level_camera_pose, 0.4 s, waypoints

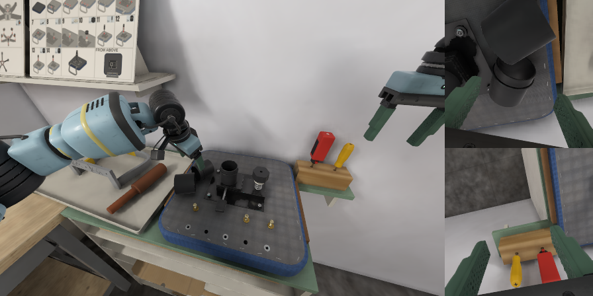R 363 161 272, -1 100 2, -97 -1 24, 70. L -104 322 391, 12 95 27, -75 -9 65, 84. Base. Head 0 35. Camera 486, 0 57 82, 100 0 0
R591540318499600502403499524070 L474580348512595527425491565084 B500500500 E500500

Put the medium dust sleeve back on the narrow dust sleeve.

R591540318500600502403499524070 L479583351514595529429489569084
